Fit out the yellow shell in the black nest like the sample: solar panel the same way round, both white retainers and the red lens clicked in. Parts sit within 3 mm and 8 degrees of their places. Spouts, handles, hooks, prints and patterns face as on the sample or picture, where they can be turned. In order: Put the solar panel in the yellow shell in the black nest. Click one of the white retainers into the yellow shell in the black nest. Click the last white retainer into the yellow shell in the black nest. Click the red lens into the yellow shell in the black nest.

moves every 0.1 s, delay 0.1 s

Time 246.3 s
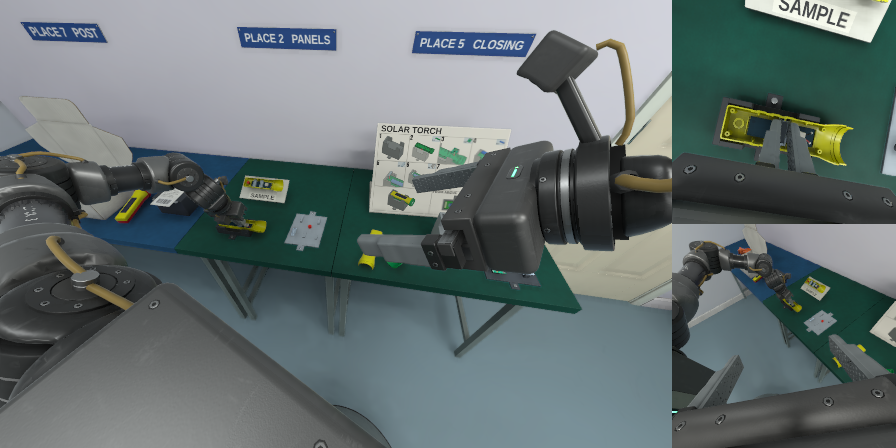C546 R516545295438557553562495578110e620515255 L416648394507592539598500482010e374559324

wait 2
L500502500
L500503500500500500510
L500502500500500500504
hold
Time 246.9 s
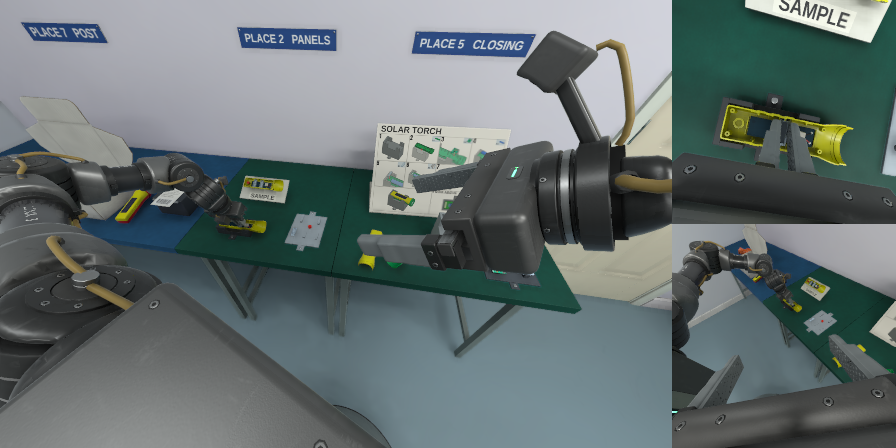C546 R516545295438557553562495578110e620515255 L416648394507592539598500482010e374559324

hold
hold
hold
L500499499
L500493499
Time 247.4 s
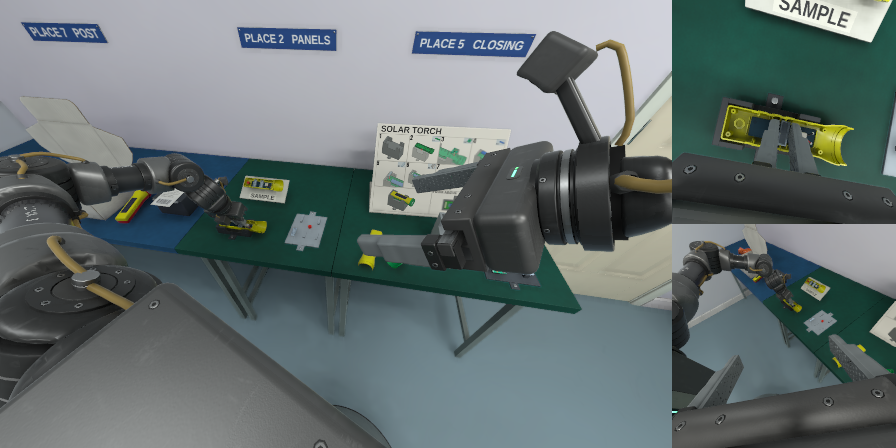C546 R516545295438557553562495578110e620515255 L416648394507592539598500482014e374559324

L501484500500500500506
L510472499
L522467497
L538476496501501500500
